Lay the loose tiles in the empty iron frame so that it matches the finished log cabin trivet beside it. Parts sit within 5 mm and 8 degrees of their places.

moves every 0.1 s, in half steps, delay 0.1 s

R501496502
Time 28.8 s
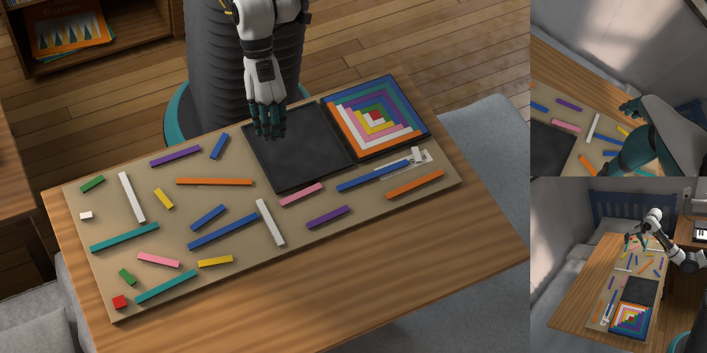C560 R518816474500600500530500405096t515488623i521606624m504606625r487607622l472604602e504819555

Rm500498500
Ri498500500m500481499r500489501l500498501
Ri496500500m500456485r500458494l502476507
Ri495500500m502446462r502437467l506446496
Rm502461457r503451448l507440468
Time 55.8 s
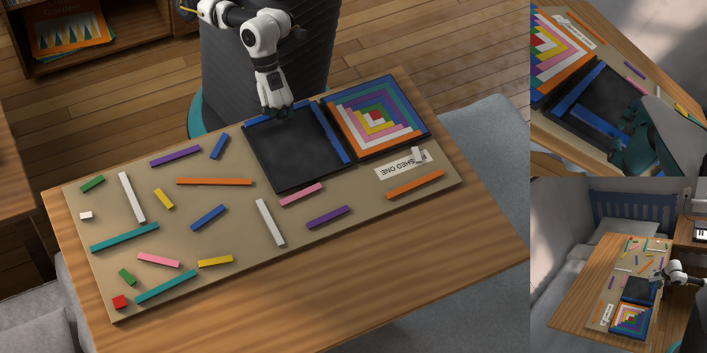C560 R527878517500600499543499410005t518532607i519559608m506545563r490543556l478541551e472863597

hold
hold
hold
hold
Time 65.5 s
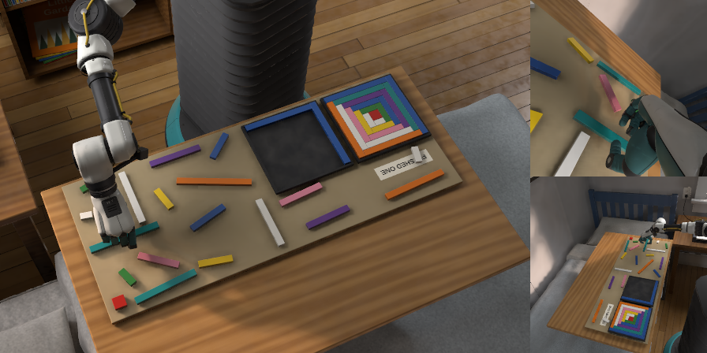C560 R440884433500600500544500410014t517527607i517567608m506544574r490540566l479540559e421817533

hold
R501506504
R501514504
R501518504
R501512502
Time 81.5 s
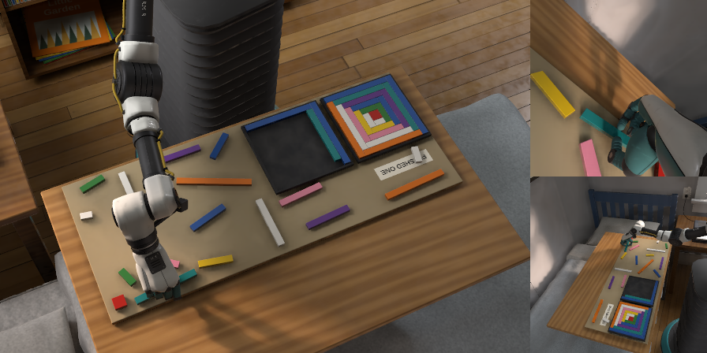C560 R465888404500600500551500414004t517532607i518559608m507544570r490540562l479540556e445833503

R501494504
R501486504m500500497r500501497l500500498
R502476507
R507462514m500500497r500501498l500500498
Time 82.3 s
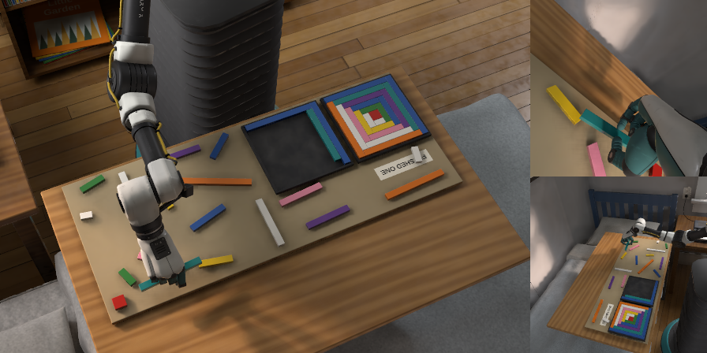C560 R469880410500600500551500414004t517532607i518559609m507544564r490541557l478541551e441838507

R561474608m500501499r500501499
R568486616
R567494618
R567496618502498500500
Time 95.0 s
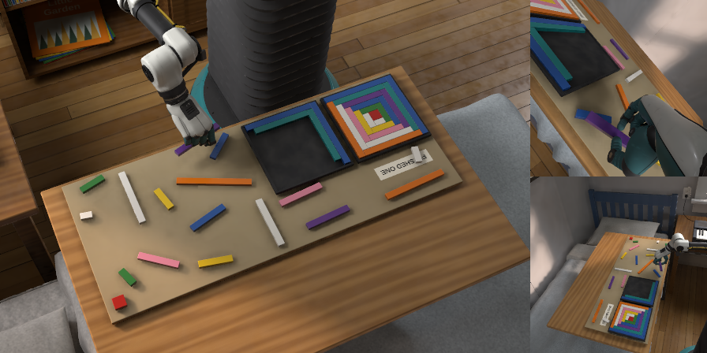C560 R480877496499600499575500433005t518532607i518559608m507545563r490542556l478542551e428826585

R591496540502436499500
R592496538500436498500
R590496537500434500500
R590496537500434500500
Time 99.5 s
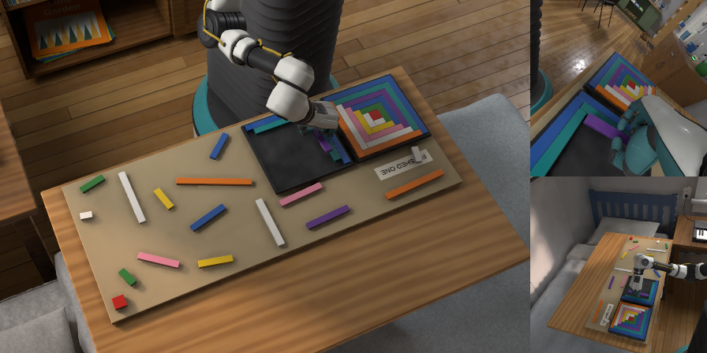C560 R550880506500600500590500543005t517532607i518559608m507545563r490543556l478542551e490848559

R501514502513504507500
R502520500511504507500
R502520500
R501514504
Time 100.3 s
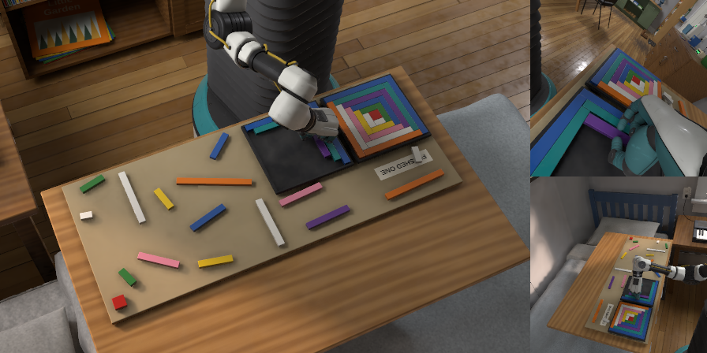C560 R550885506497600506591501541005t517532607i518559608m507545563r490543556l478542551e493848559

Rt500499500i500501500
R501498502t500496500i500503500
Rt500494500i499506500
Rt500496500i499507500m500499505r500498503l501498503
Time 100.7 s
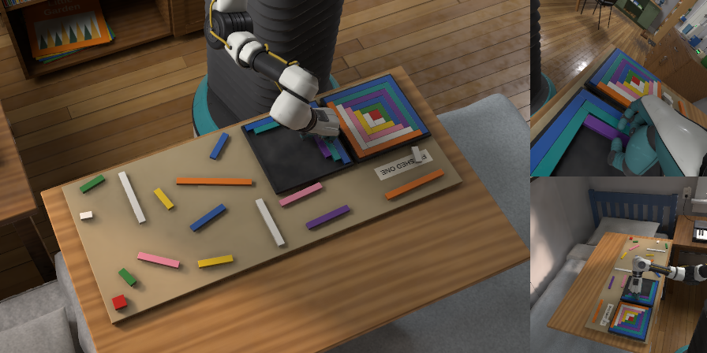C560 R550885506497600506591501541009t517530607i518561608m507545563r490543556l478542551e494848559

Ri499505499m500498507r500497504l501497504
Ri500503499m500498507r500500505l500499504
Rm499500506r500499504l500499502
Rm499500504r500500502l500500502
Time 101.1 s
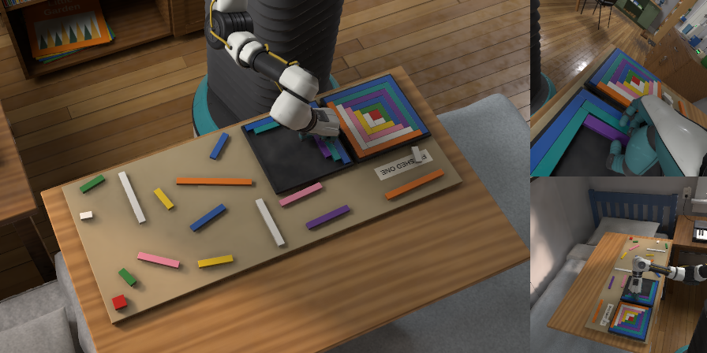C560 R550885506497600506591501541013t517527607i517567607m507543570r490541561l478540555e494848559

Ri500499500m500500503r500500502
Rr500500502l500500502
Rr500499503
Rr500500502l501500502
R500492502500502500500t500501499r500500502
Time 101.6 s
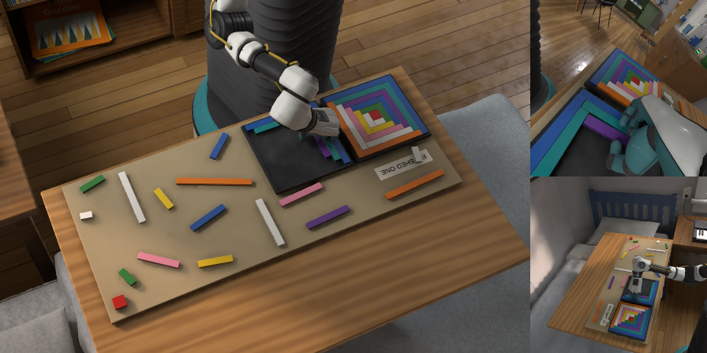C560 R550885506497600506591501541013t517527607i517566607m506543574r490540565l478540558e494848559

R500484500
R501474490500510500500l500499501
R504466474498522500500
R506466452498538500500l500500501
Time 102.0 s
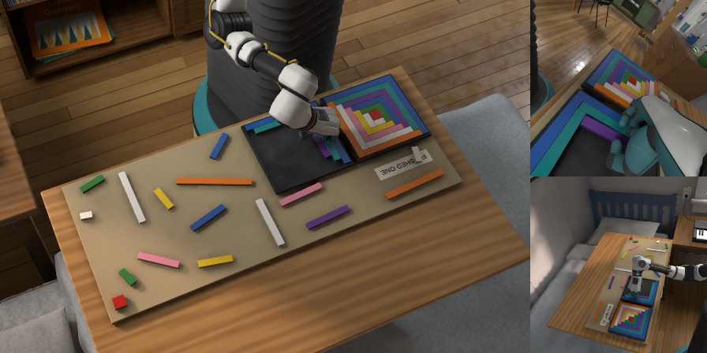C560 R550883505497600506593501537012t517528606i517566607m506543574r490540566l479539559e493848558

R509474432496554499500
R510484420496564499500
R509492416496568499500
R511494414496568499500
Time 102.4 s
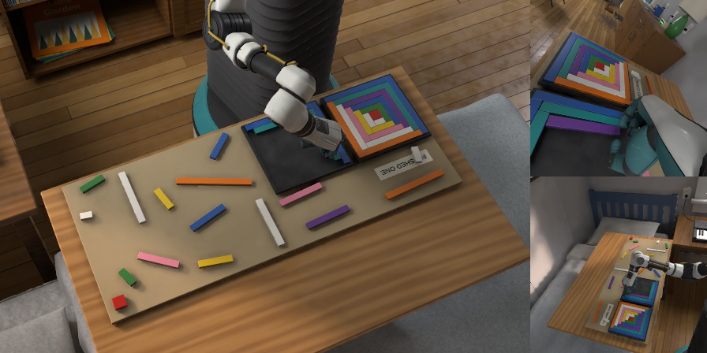C560 R552879491499600505600501502012t517528606i517566607m506543574r490540566l479539560e493845555

R511496416496566501500
R513496415496568501500
R511496416495568503500
R511502416493568502500
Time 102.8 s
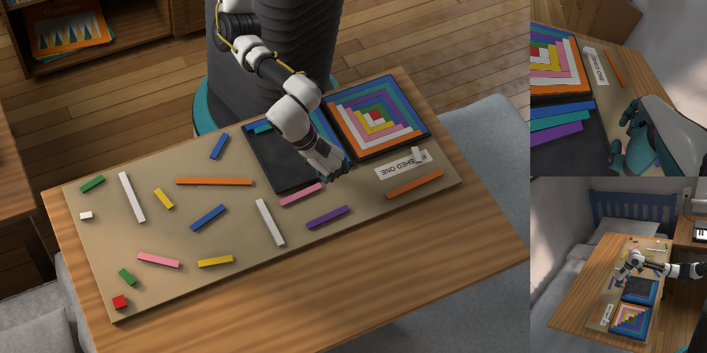C560 R554878474501600504591501459012t517528606i517566607m506543574r490540566l479539560e499843553

R511510414493568502500
R512518420495564503500
R512520427497560503500
R508516442497548503500
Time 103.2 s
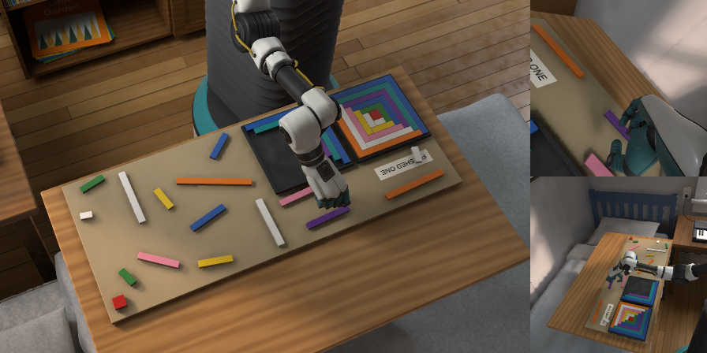C560 R556881458501600502565501424012t517528606i517566607m506543574r490540566l479539560e510839550

R506512458495534503500
R503506478495520503500
R501502494498510501500
hold
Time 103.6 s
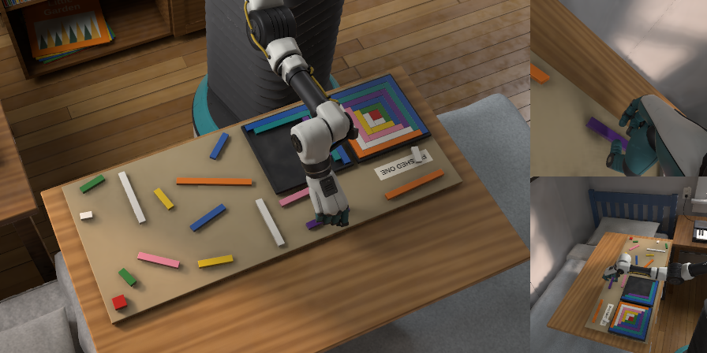C560 R557884450500600500548500412012t517528606i517566607m506543574r490540566l479539560e519832547

R501496504
hold
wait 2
R501506504
R501514504
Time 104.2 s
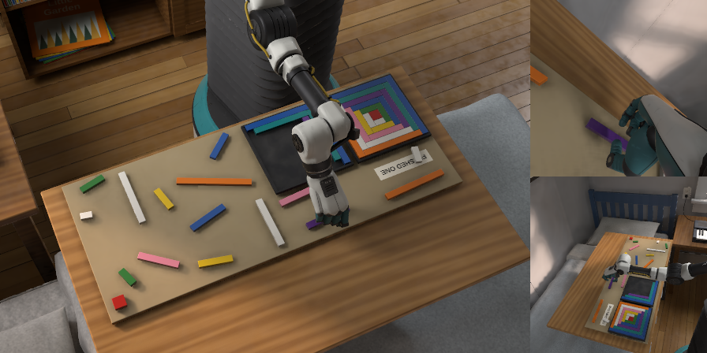C560 R557884450500600500548500412012t517528606i517566607m506543574r490540566l479539560e520832547

R501518504
R499512504
R499506504
hold
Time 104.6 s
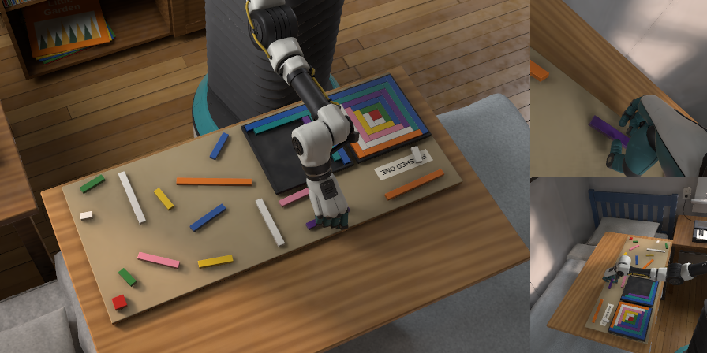C560 R557887450500600500548500412012t517528606i517566607m506543574r490540566l479539560e520832547

R501498504
hold
Rt501505500i501495500
hold
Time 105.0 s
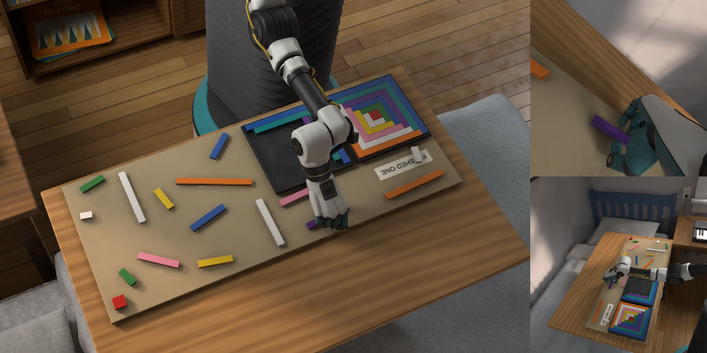C560 R557888450500600500548500412012t517528606i517566607m506543574r490540566l479539560e520832547

Ri500495500
Ri500495500
Rt500501500
Rt500499500i500499500
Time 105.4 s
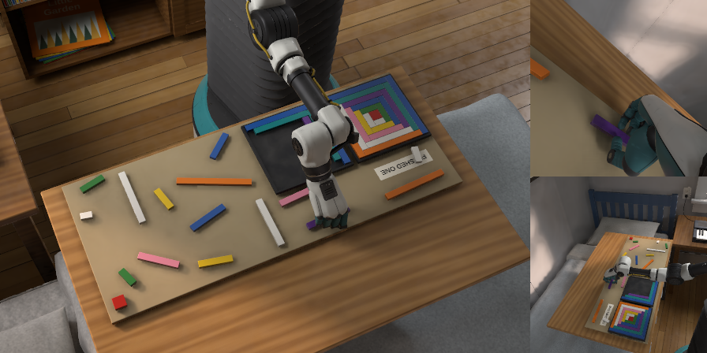C560 R557888450500600500548500412004t518532606i518560608m506543574r490540566l479539560e520832547

Rt500500499i500498499r500500499l500500499
Rt500503498i501496498m500500497r500500497l500500497
Rt500505498i501495497l501500497
Rm500500497r500500497
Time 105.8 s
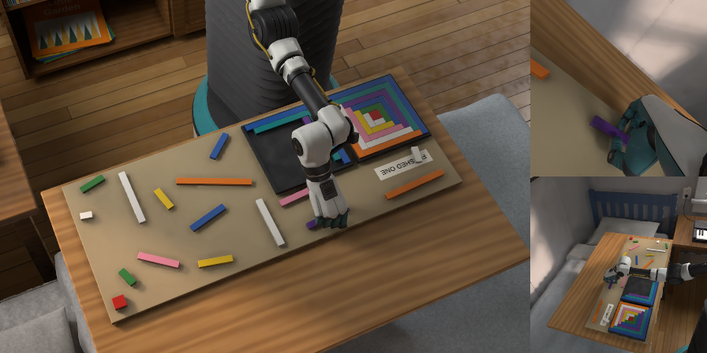C560 R557888450500600500548500412004t518532606i518559608m507543573r490540565l478539559e520832547

Rt500506498i501493497m500500497r500500497l501501498
Rt500506497m500500497r500500497l501500498
Rm500500497r500500497l500500498
Rm500500497r500500497l500500498
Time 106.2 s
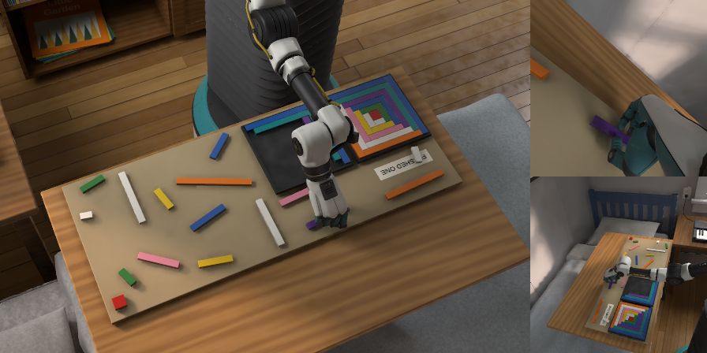C560 R557888450500600500548500412004t518532607i518559608m507543569r490540561l479540555e520832547

hold
R500494502m500500497r500501497l500501498
R499486504
R499476506
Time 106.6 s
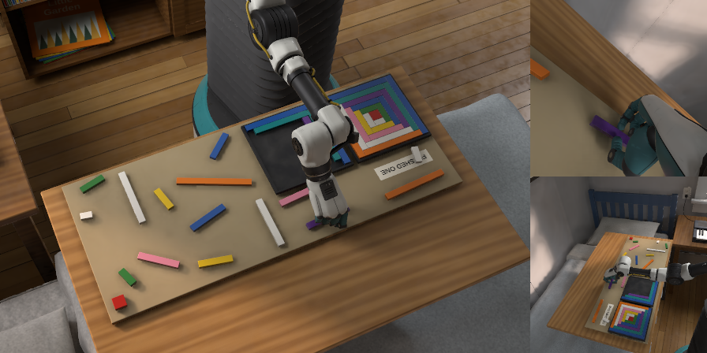C560 R557888450500600500548500412004t518532607i518559608m507543565r490541558l479540553e520832547

R494462517m500501499r499501499l500501499
R488454530
R477456552
R470464571m500501499r500502499
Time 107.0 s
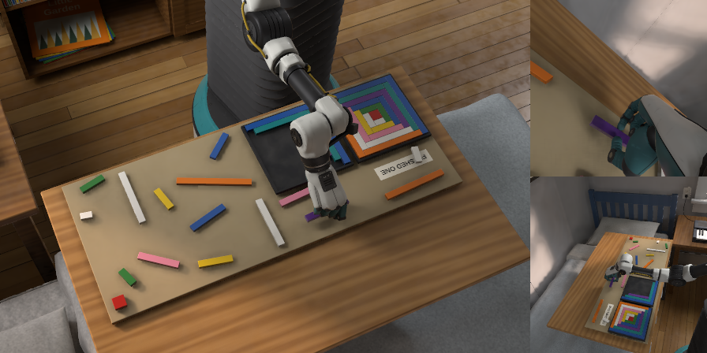C560 R556882454500600500548500412004t518532607i518559608m507544563r490542556l478542551e517836549

R458478594500502500500
R452488610500504500500
R444496622
R443496626502504500500
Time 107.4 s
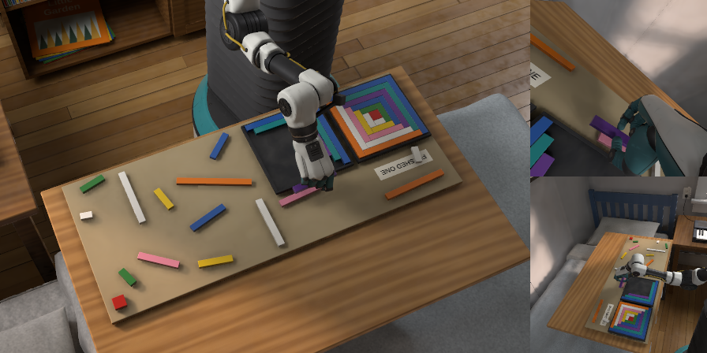C560 R548878472500600499546499411005t518532607i518559608m507545562r490543556l478542551e503849560

R445498628
R443498628502504500500
R447500619
R455504604502502500500
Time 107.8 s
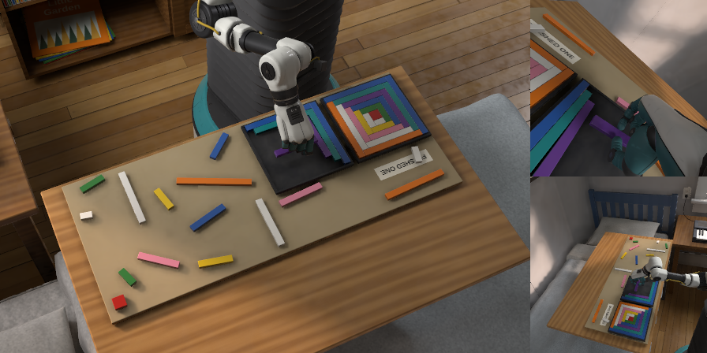C560 R537878496500600499544499410005t518532607i518559608m507545562r490543556l478542551e484857576

R467506580
R478508554
R489504528
hold
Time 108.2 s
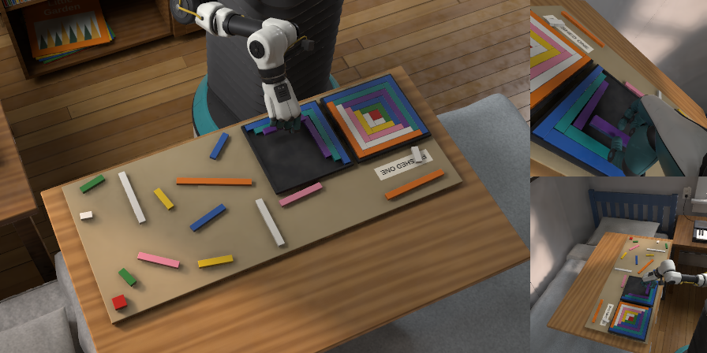C560 R531880510500600499543500410005t518532607i518559608m507545562r490543556l478542551e470858588

hold
hold
hold
hold
R502498500
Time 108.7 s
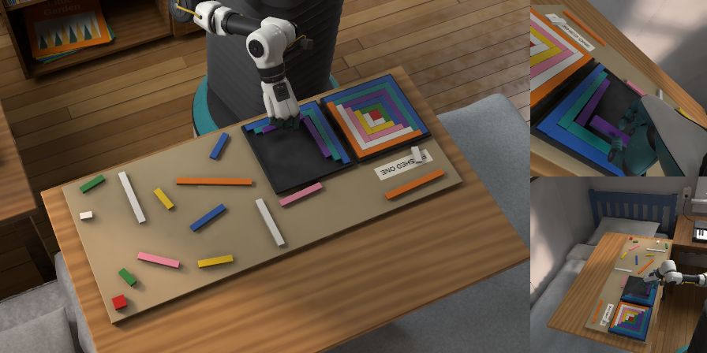C560 R530880510500600500544500410005t518532607i518559608m507545562r490543556l478542551e469858589

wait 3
R504508501500502500500
R504518501500504500500
R503522503
R503518503500502500500
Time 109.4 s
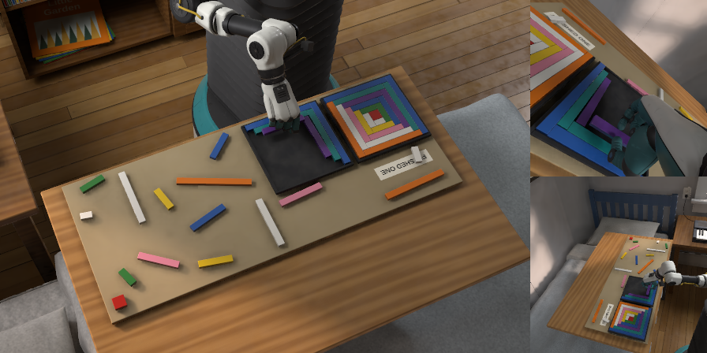C560 R531882510500600500542500409005t518532607i518559608m507545562r490543556l478542551e471859590

R503514503
R503508503
R502502507
R504498509t500504498i501495498
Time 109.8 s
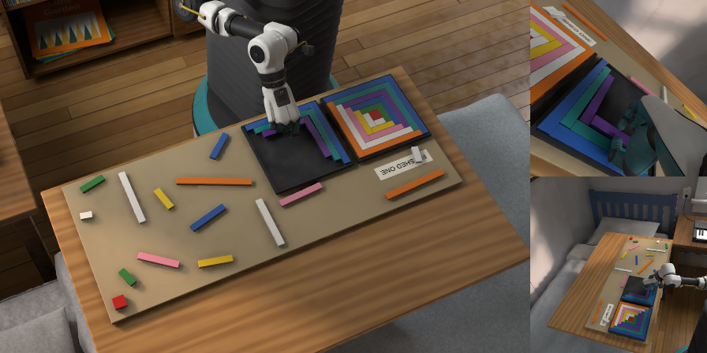C560 R531885510500600500542500409005t518532607i518559608m507545562r490543556l478542551e472860592

Rt500502499i500498499
R503498503t500499500i500501500
Rt500496500i500503500
Rt500494500i499506500
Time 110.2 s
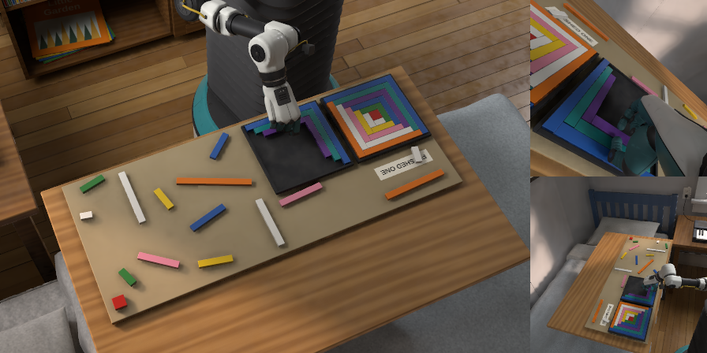C560 R531885512500600500542500409005t518532607i518560608m507545562r490543556l478542551e473860593

Rt500496500i499506500m500499505r500498504l500499502
Rm500499506r500499503l501498506
Rm500500506r500498506l500499504
Rm500500506r500499504
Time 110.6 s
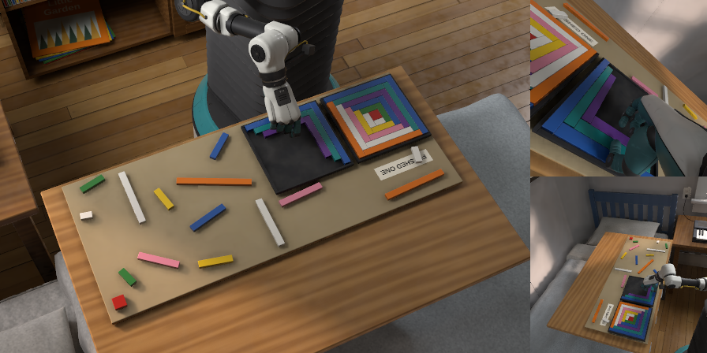C560 R531885511500600500542500409013t518527607i517566608m507544567r490542559l478540554e473860593

Rm500500505r500500504l500500502
Rm500499504r500500502
Rr500500502
Ri500500499r500500502l500500501
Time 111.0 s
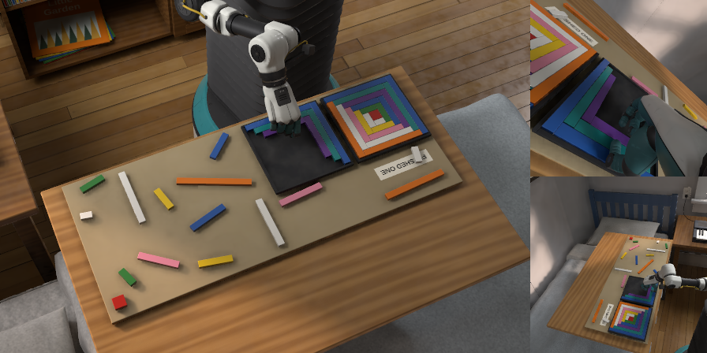C560 R531885511500600500542500409013t518527607i517567608m507543574r490541564l478540558e473860593

Rr500500502
R500492500r500499501l501500501
R499484498
R489474485500498500500
R474468463500494500500l500499501
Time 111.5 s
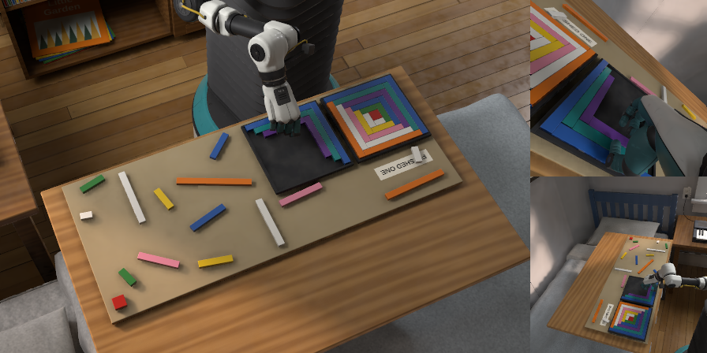C560 R531884511500600500542500409013t518527607i517566607m507543574r490540566l479540559e472860592

R457470435500492500500
R440476413500488500500
R429486397500488500500
R425490390500486500500
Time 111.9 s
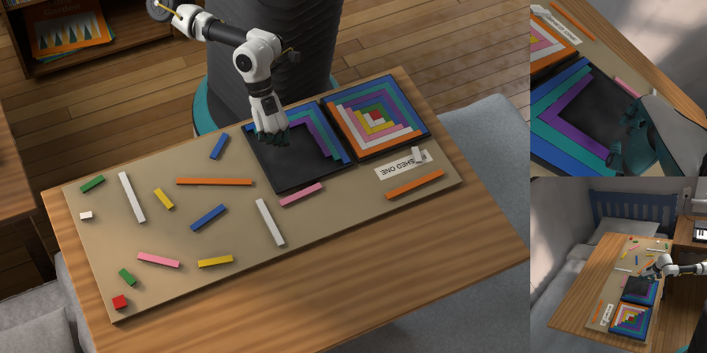C560 R522879498499600500547501412013t518527607i517566607m507543574r490540566l479539560e457848578

R422494385500486500500
R420494383498486500500
R420498385498486500500
R421506387498486500500
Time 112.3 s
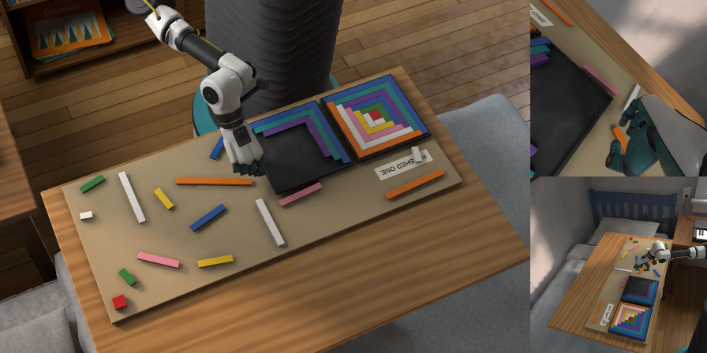C560 R506879476499600501555501417013t518527607i517567607m507543574r490540566l479539560e447831563

R426514393498486500500
R439518408498488500500
R446516420498490500500
R459514440500492502500
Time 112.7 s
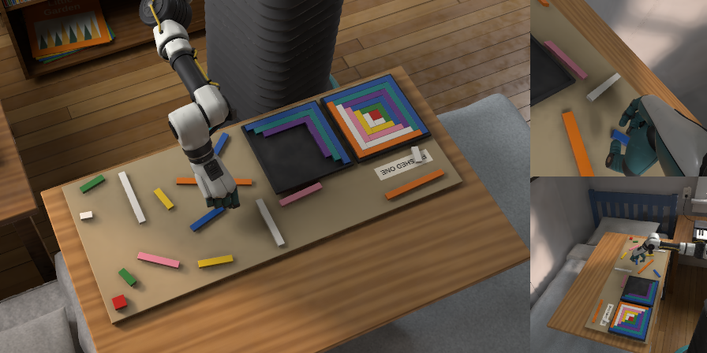C560 R492882455500600500562500422013t518527607i517567607m507543574r490540566l479539560e458829553

R471510458500494502500
R485506480
hold
R500498502
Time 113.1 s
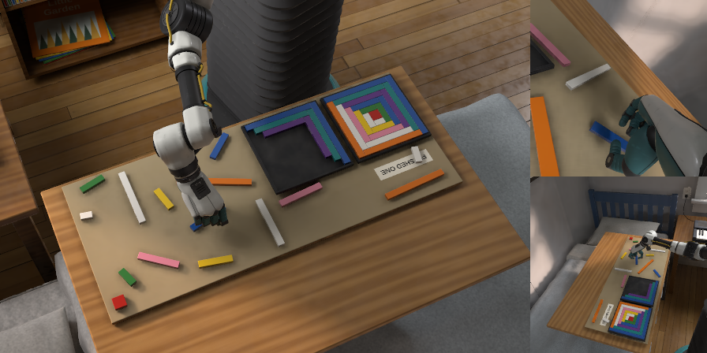C560 R487884447500600501565500424013t518527607i517567607m507543574r490540566l479539560e470826544

hold
hold
R500504506498498500500
R500514508
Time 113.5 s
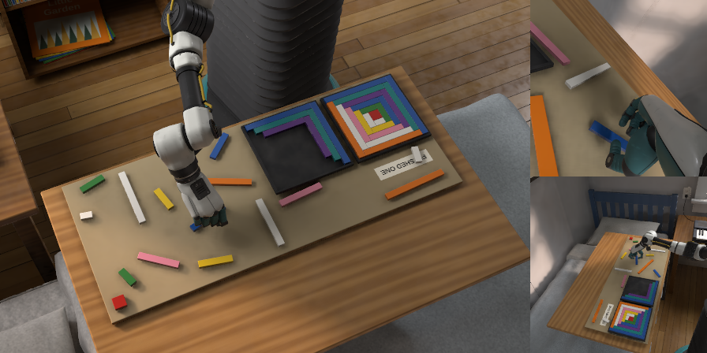C560 R487884447500600500565500424013t518527607i517567607m507543574r490540566l479539560e471826544

R500518508
R502512507
R501504504
hold
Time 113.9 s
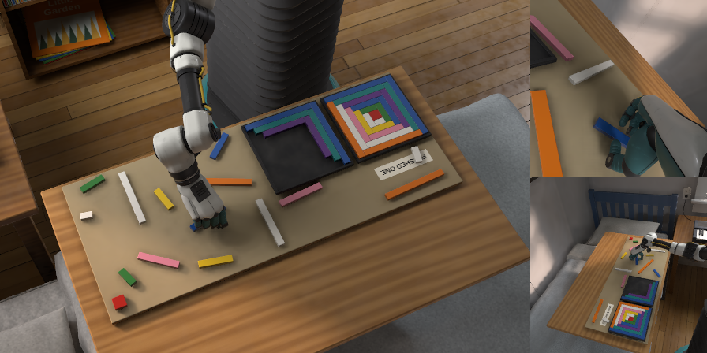C560 R487888448500600500566500425013t518527607i517567607m507543574r490540566l479539560e472827544

R501496504
hold
Rt500505500i501495500
hold
Ri501495500
Rt500502500i500495501
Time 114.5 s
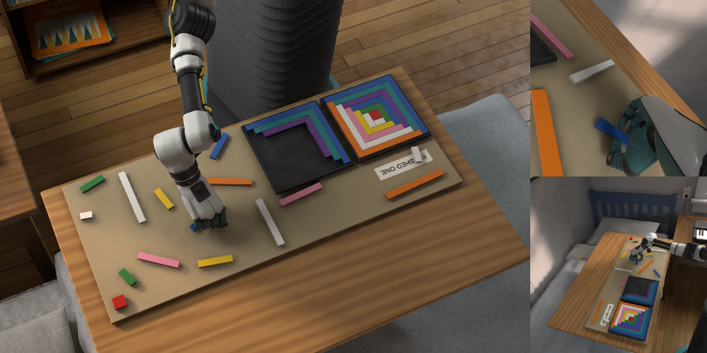C560 R487888448500600500566500425007t518531607i518563608m507543574r490540566l479539560e472827544

hold
Rt500499500
Rt500500499i500498498
Rt500502498i501497497m500500498r500501498l500501498
Rt500503498m500500497r500500497l501500497
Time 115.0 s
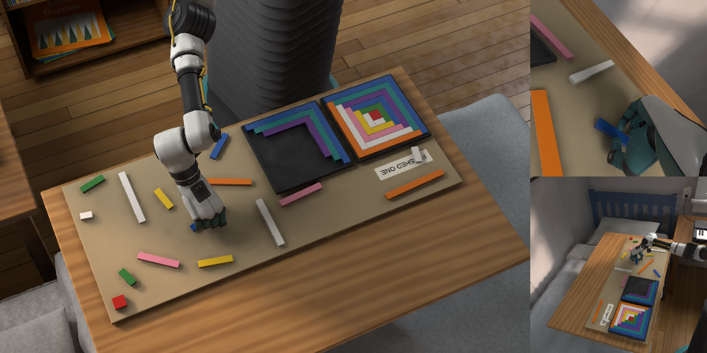C560 R487888448500600500566500425005t518531607i518559608m507543574r490540566l479539560e472827544

Rt500505498i501495498m500500497r500500497l501500497
Ri501494498m500500497r500500497l501500498
Rt500505498m500500497r500500497l500500498
Rt500506497i501493497m500500497r500500497l500500498
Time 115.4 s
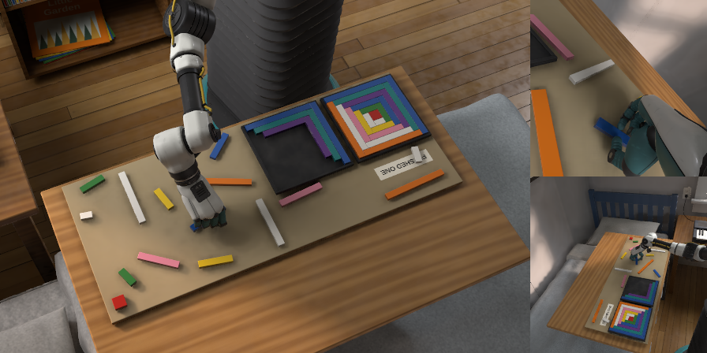C560 R487888448500600500566500425004t518532607i518559608m507543570r490540562l479539556e472827544

hold
Rm500500497r500501497l501501498
hold
R500494506m500500497l500501498
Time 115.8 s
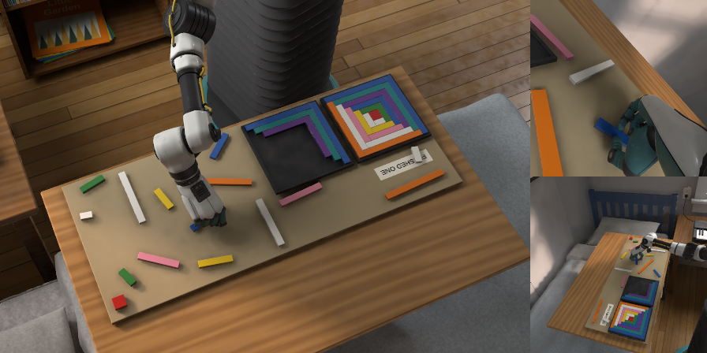C560 R487888448500600500566500425004t518532607i518559608m507543566r490540558l479540553e472827544

hold
Rm500501498r499501499l500501499
hold
hold
R500486506m500501499r500501499l500501499
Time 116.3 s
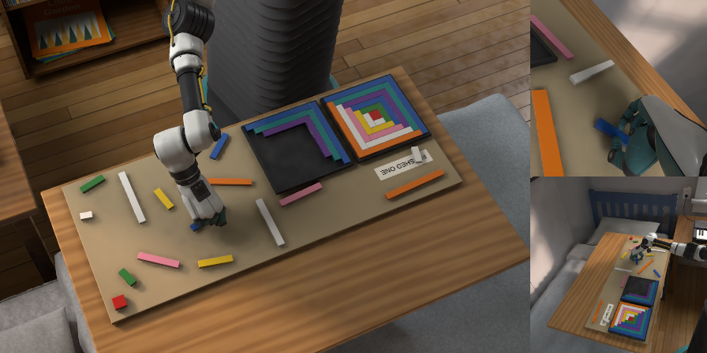C560 R487888448500600500566500425004t518532607i518559608m507544563r490541557l479541552e471827544

R502474507500498500500
R511460515500494500500
R522454526500486500500
R542458546500472500500
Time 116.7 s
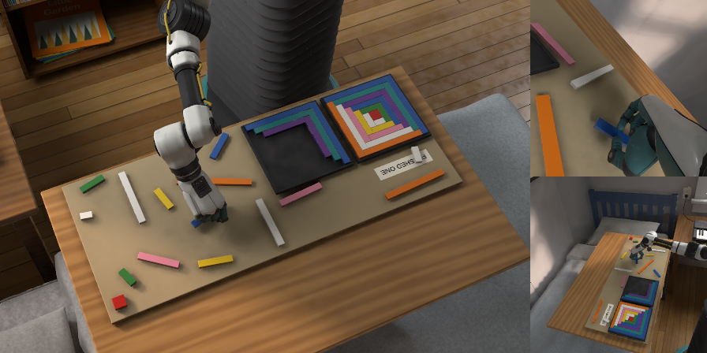C560 R488884449500600500568500426005t518532607i518559608m507545562r490542556l478542551e469827545

R562466563500460500500
R582478583500448500500
R596488594500440500500
R602496602502436499500
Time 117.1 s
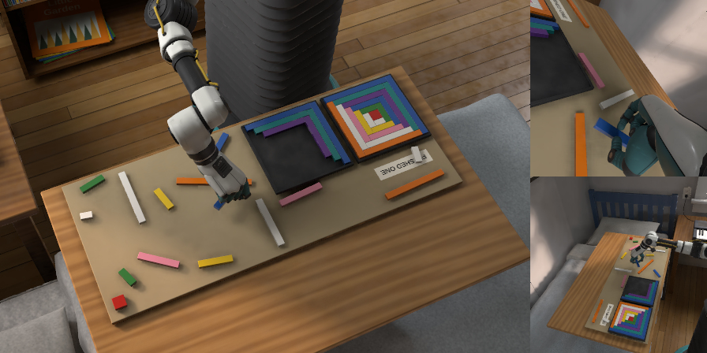C560 R500878461499600499585500447005t518532607i518559608m507545562r490542556l478542551e461828550

R606496603502434499500
R606496603502432499500
R606496603500432500500
R606498601500434500500
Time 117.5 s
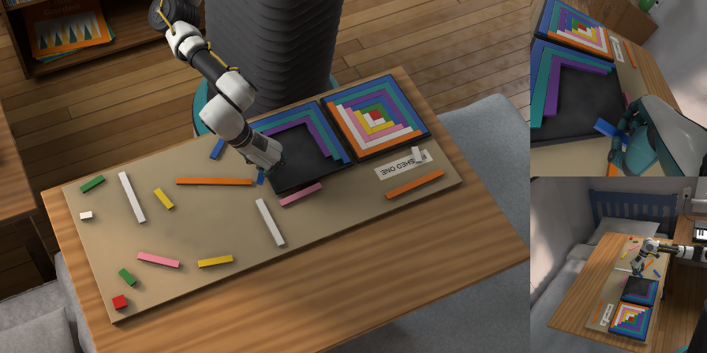C560 R520878480500600499599500489005t518532607i518559608m507545562r490542556l478542551e462833553

R605498599500436498500
R595500590502440499500
R579502578502448500500
R558504556502462500500
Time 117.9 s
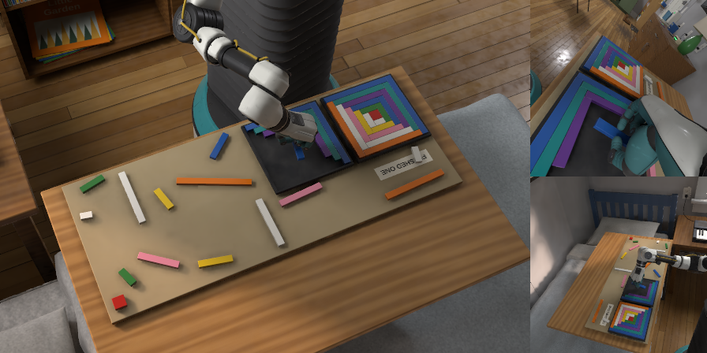C560 R539879498500600499596500529005t518532607i518559608m507545562r490542556l478542551e476842556

R538504536500476500500
R518502519
R506498510500496500500
hold
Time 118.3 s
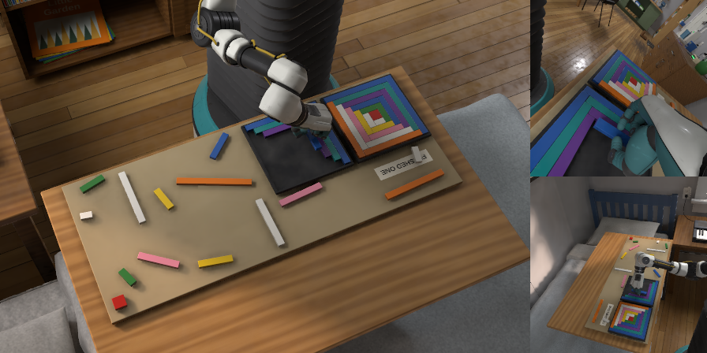C560 R546880504500600499590500543005t518532607i518559608m507545562r490542556l478542551e486847558

hold
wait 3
R500496500
hold
hold
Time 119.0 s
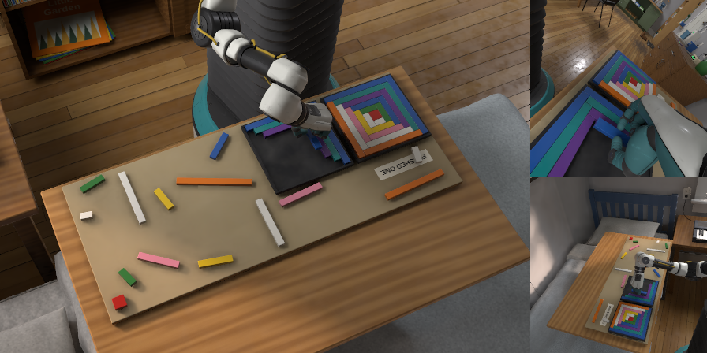C560 R546880504500600500590500543005t518532607i518559608m507545562r490542556l478542551e486847558

hold
R502506500505500503500
R502516500509498504500
R503520503
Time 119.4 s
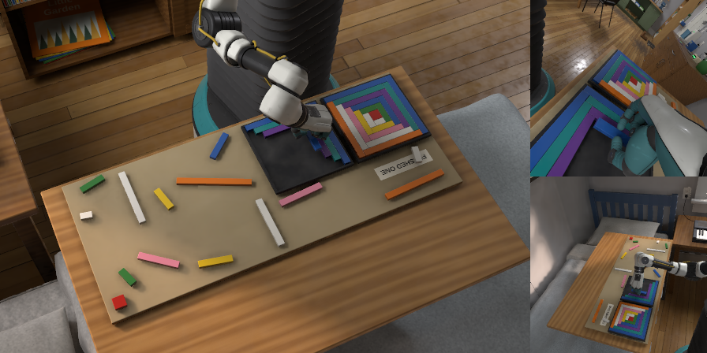C560 R546881504499600502590500543005t518532607i518559608m507545562r490542556l478542551e487846558

R501518502
R501512504
R501508504
R503500505t500505497i501492495r500501500
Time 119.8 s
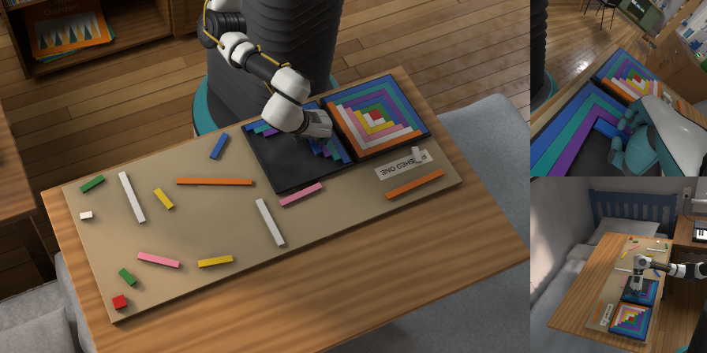C560 R546885504498600504590500544005t518532607i518559608m507545562r490542556l478542551e490847558

R505498505t500504498i501494497
Rt500501499i500498499r499500500
R503498503t500499500i500501500r500499500
Rt500496501i500504500
